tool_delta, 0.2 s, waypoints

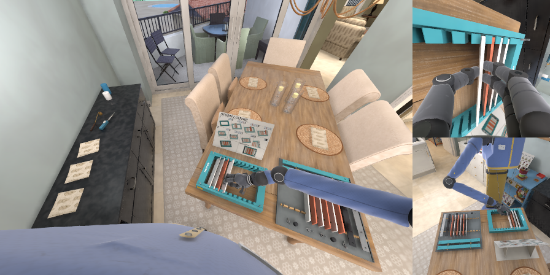R 139 911 385, -59 77 24, -72 -64 28, 1, tips 0 -13 176, 15 11 177, -15 10 178. Base. Camera 975, 0 76 65, 100 0 0

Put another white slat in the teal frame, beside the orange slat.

R500499513500500500499t500521490i500485493m500484492 B500500500
